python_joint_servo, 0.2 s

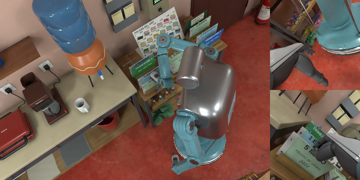R joints 107 8 -123 126 51 -110 154, 437 -110 863, 26 -16 -95, 80 -51 31, 0, tips 18 51 118, 21 64 127, 4 64 127. L joints -17 14 8 52 83 -39 -127, 104 322 406, -8 12 -99, -57 81 14, 96, tips 15 12 123, 21 -106 124, 4 -106 125. Torso joints 241. Base. Camera -28 645 2327, 33 -37 -87, -90 -41 -17
right.servo_j([1.873, 0.146, -2.140, 2.199, 0.895, -1.925, 2.686])
right.gripper.move(0.000)
right.move_thumb(0.018, 0.051, 0.118)
right.move_index(0.021, 0.064, 0.127)
right.move_middle(0.004, 0.064, 0.127)
left.servo_j([-0.293, 0.244, 0.146, 0.915, 1.445, -0.687, -2.223])
left.gripper.move(0.096)
left.move_thumb(0.015, 0.012, 0.123)
left.move_index(0.021, -0.106, 0.124)
left.move_middle(0.004, -0.106, 0.125)
torso.move(0.241)
base.move(0.000, 0.000, 0.000)

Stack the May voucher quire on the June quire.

right.servo_j([1.897, 0.140, -2.123, 2.216, 0.929, -1.936, 2.696])
right.move_thumb(0.020, 0.068, 0.107)
right.move_index(0.021, 0.057, 0.126)
right.move_middle(0.004, 0.058, 0.125)
left.servo_j([-0.288, 0.243, 0.148, 0.904, 1.449, -0.687, -2.233])
torso.move(0.242)
